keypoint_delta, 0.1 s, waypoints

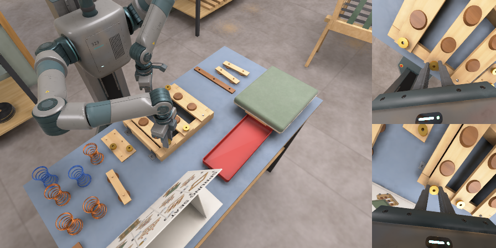R -95 829 498, 0 100 1, 36 0 93, 27. L -189 829 748, 0 100 1, 1 1 -100, 27. Base. Camera 1771, -2 82 58, 100 2 0

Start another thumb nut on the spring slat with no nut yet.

R499509500503499513501499485 L500509502496500511504501485 B501500500
